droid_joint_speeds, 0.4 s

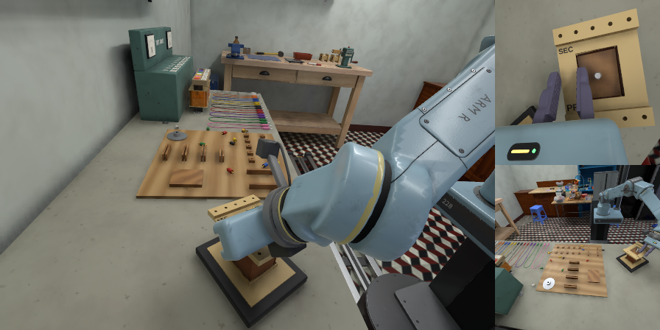R joints -20 62 8 55 143 -74 130, 773 163 117, 44 -54 -72, -83 -55 -9, 22. Torso joints 502. Base. Camera 811 421 377, -11 -85 -51, -99 7 9

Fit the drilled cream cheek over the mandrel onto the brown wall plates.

[-0.04, 0.06, -0.03, -0.08, 0.01, -0.11, -0.01, 1.00, 0.000, 0.000, 0.000, 0.000]
